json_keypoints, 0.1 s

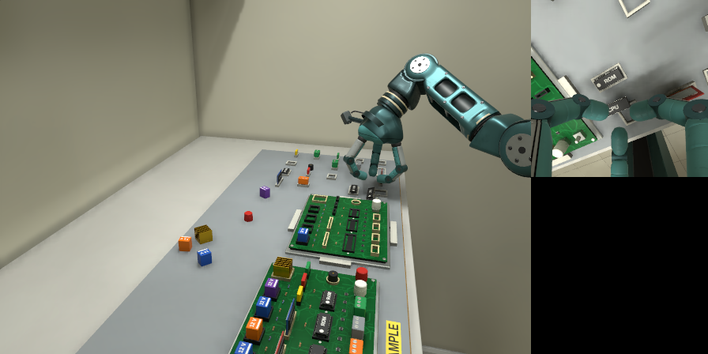R 336 -288 45, 9 3 -100, -97 -24 -9, 26, tips 0 -22 137, 18 11 136, -18 10 136. Base. Camera 560 524 388, 1 -92 -38, -100 -1 0
{"arm": {"points": [325.7, -291.5, 164.6, 358.2, -282.9, 47.1, 314.0, -294.0, 43.0], "thumb": [0.0, -21.7, 136.8], "index": [18.3, 10.6, 136.4], "middle": [-17.9, 10.4, 136.4]}, "base": [0.0, 0.0, 0.000]}

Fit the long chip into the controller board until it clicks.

{"arm": {"points": [325.3, -291.5, 151.3, 357.5, -283.6, 33.8, 313.7, -294.5, 29.8], "thumb": [0.0, -21.6, 137.0], "index": [18.6, 10.4, 136.3], "middle": [-17.4, 10.1, 136.3]}}
